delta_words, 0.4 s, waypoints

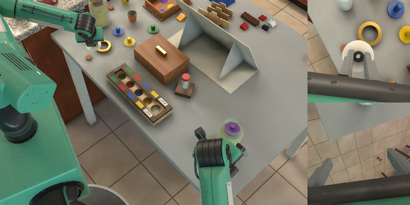R 209 987 419, 38 91 19, 69 -41 59, 110. L -290 1129 1076, -4 90 43, 100 1 8, 20. Base. Camera 2085, -2 83 56, 100 2 0

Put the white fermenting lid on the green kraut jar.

R right 0 L right 114 up 46 near 93 cw 24 close 20 B500500500
